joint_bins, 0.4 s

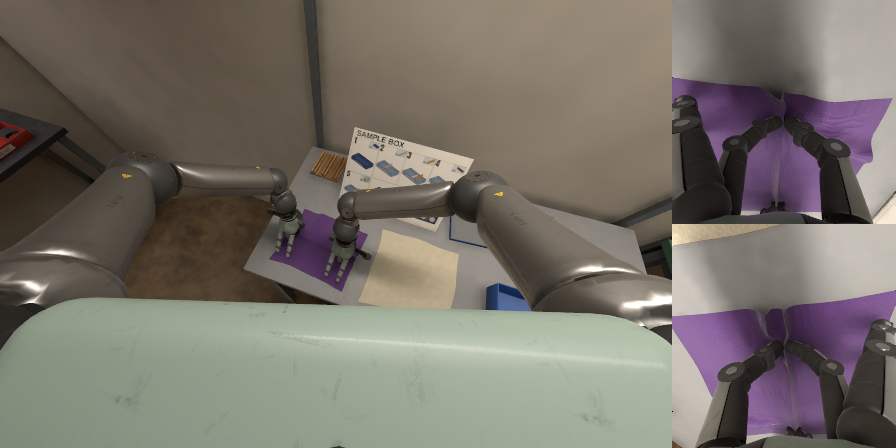R joints 63 10 -111 80 -60 -22 6, 419 -18 18, 1 0 -100, -90 44 -1, 0, tips 0 -9 145, 23 96 135, 0 8 147, -23 96 134. L joints 69 25 -115 75 -52 -10 -65, 505 171 18, 1 -2 -100, 91 -42 1, 0, tips 0 9 145, 23 -96 135, 0 -9 146, -23 -95 135. Torso joints 916. Base. Camera 119 2 824, 47 1 -88, 3 -100 0

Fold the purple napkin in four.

130 130 129 132 125 128 130 0 128 127 128 128 122 132 128 128 128 128 124 131 130 128 129 130 126 128 130 0 128 128 128 128 132 131 128 128 128 128 132 131 128 128 128 128
